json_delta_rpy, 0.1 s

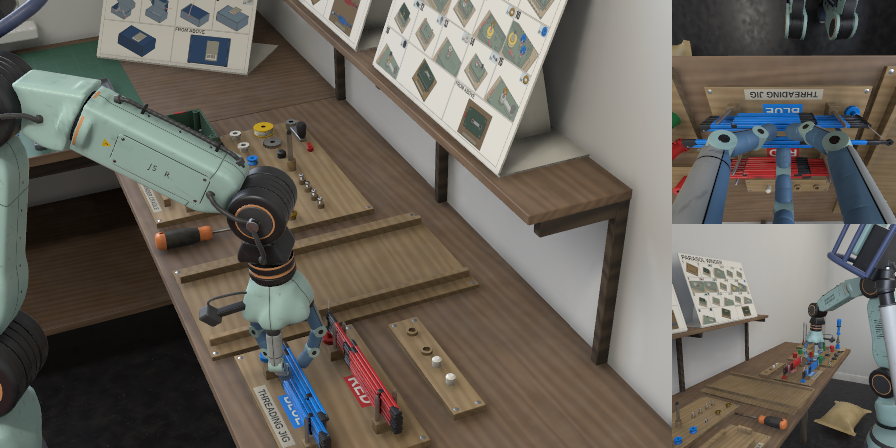R 355 -153 90, 6 0 -100, 49 87 3, 17, tips 0 -17 145, 12 4 145, -18 9 147. Base. Camera 73 -1149 952, 29 80 -53, 93 -36 -4

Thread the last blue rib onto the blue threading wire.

{"arm": {"position": {"x": 0.1, "y": 0.0, "z": -1.2}, "grip": 0.02}}
